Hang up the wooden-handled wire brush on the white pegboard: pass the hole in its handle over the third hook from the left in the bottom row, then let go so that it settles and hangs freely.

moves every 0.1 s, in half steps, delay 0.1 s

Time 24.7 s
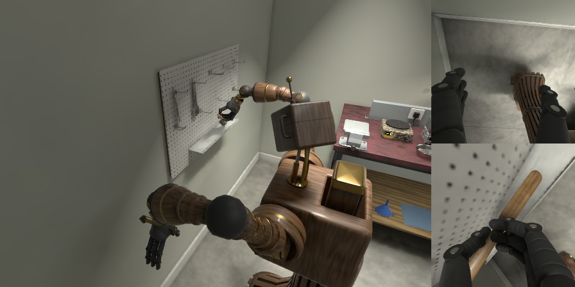C530 R512672623448584515584549521001t500469645i523489630m500488628r477492632e609616562 L451707406500600500547500588126t500576645i523426647m500426647r477426647e506610353

R491526497517494482500
R494528506519496482500
R499528513519496482500
R502528518516496484500
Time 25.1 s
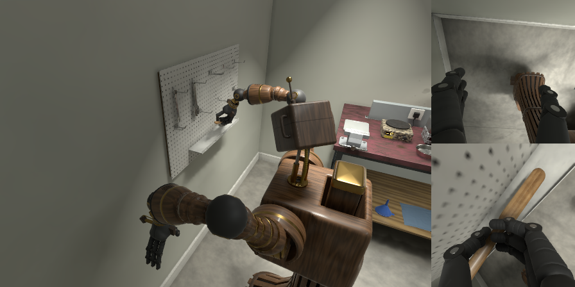C530 R510678624459588526589533531001t500469645i523489630m500488628r477492632e602613560 L451707407500600500547500588126t500576645i523426647m500426647r477426647e506610353

R503526522514498485500
R505522525515498487500 L502498499
R506520527514498488500
R506520527512498489500 L498500504
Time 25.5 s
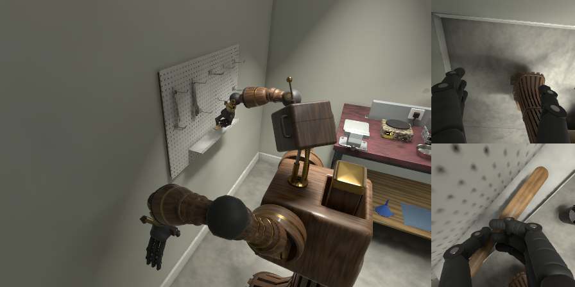C530 R511684629468588535591519536001t500469645i523489630m500488628r477492632e597614560 L452707406500600500547500588126t500576645i523426647m500426647r477426647e506609353

R506516527509500492500
R507512522507500493500
R506508516506500494500
R503506512505500497500
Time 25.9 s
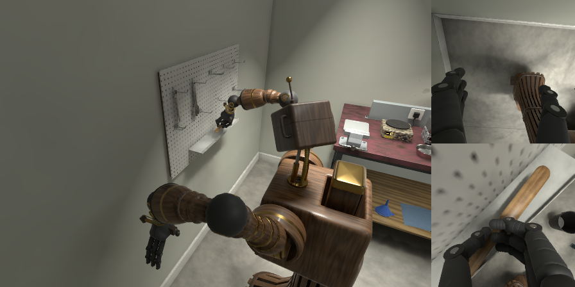C530 R512688635474587541592510538001t500469645i523489630m500488628r477492632e594616562 L451707407500600500547500588126t500576645i523426647m500426647r477426647e506609353

R501504509503500498500
R502504506503500498500
R499502503502498499500
hold
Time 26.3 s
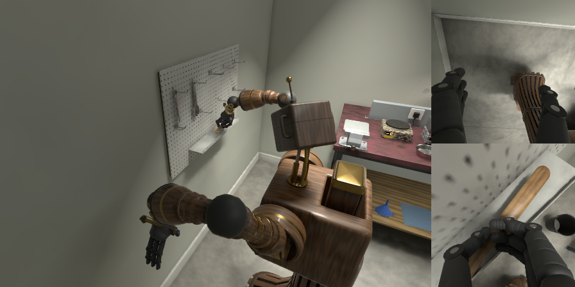C530 R512689637476587543592507538001t500469645i523489630m500488628r477492632e593617562 L451707407500600500547500588126t500576645i523426647m500426647r477426647e506609353

R502496499500500500500 L502498499
hold
R497500499
hold
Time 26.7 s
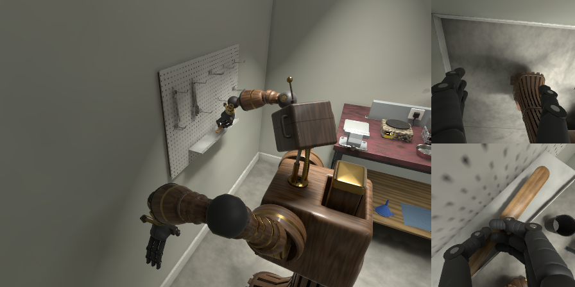C530 R513689637476587543592507538001t500469645i523489630m500488628r477492632e593617562 L452707407500600500547500588126t500576645i523426647m500426647r477426647e506610353

hold
hold
hold
R503498501
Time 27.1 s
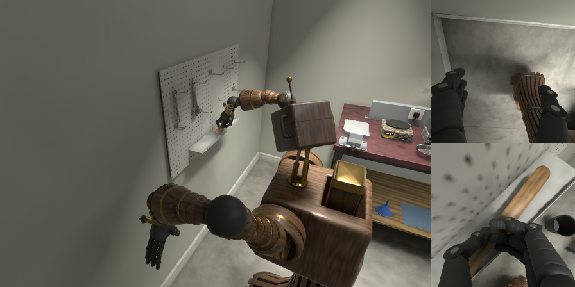C530 R512689637476587543592507538001t500469645i523489630m500488628r477492632e593617562 L451707407500600500547500588126t500576645i523426647m500426647r477426647e506610353

R504498499
R506498501
R504498499
R502498499
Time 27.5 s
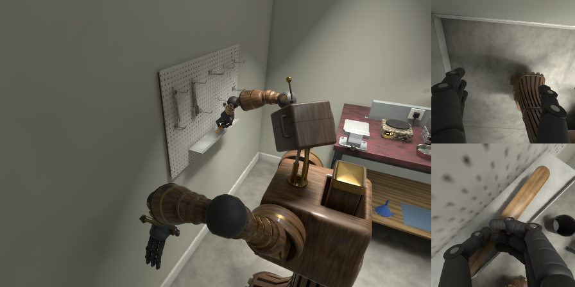C530 R513689637476587543592507538001t500469645i523489630m500488628r477492632e594617562 L451707407500600500547500588126t500576645i523426647m500426647r477426647e506609353

hold
R502496499t500481500m500503503r500499502
R501500502t500470499m500504505r500499503 L498500504
Rt500469498m500504505r500498503
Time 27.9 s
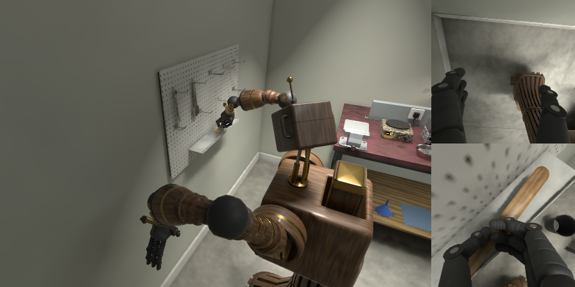C530 R513688637476587543592507538009t500462645i523489630m500489629r477491632e594617562 L452707406500600500547500588126t500576645i523426647m500426647r477426647e506609353

R503500501t500483498m500500501r500500501
Rt500501500m500498498r500500499
Rt500508500
Rt500509501m500499498r500501499
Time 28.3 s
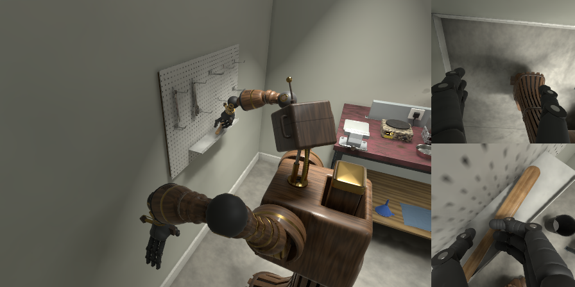C530 R513688637476587543592507538029t500443644i523489630m500490631r477491634e594617562 L452707407500600500547500588126t500576645i523426647m500426647r477426647e506609353

hold
hold
R499496496t500502500 L502498496
hold
